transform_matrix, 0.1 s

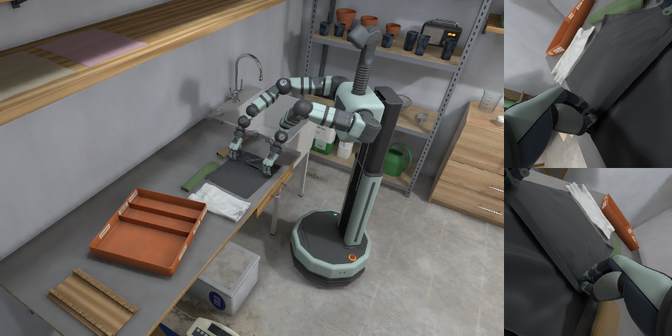R 637 -75 870, 0 1 -100, 60 80 1, 0, tips 12 41 101, 17 49 105, 3 48 104, -11 44 102. L 482 62 870, -3 -2 -100, -69 -73 3, 0, tips 13 -39 101, 17 -49 106, 4 -46 104, -10 -42 102. Base. Camera 744 1485 2039, -10 -78 -62, -99 10 3
right matrix: -0.797 0.604 0.005 0.637 0.604 0.797 0.005 -0.075 -0.001 0.007 -1.000 0.870; gripper: 0.000; thumb: 0.012 0.041 0.101; index: 0.017 0.049 0.105; middle: 0.003 0.048 0.104; ring: -0.011 0.044 0.102
left matrix: 0.728 -0.685 -0.029 0.482 -0.686 -0.728 -0.019 0.062 -0.008 0.034 -0.999 0.870; gripper: 0.000; thumb: 0.013 -0.039 0.101; index: 0.017 -0.049 0.106; middle: 0.004 -0.046 0.104; ring: -0.010 -0.042 0.102
base: 0.000 0.000 0.000

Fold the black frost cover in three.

right matrix: -0.796 0.605 0.007 0.638 0.605 0.796 0.004 -0.077 -0.003 0.008 -1.000 0.871; gripper: 0.005; thumb: 0.013 0.028 0.104; index: 0.018 0.050 0.105; middle: 0.004 0.051 0.105; ring: -0.011 0.051 0.102
left matrix: 0.728 -0.685 -0.029 0.481 -0.686 -0.728 -0.006 0.063 -0.017 0.024 -1.000 0.871; gripper: 0.004; thumb: 0.013 -0.028 0.104; index: 0.018 -0.050 0.105; middle: 0.003 -0.051 0.105; ring: -0.010 -0.050 0.102
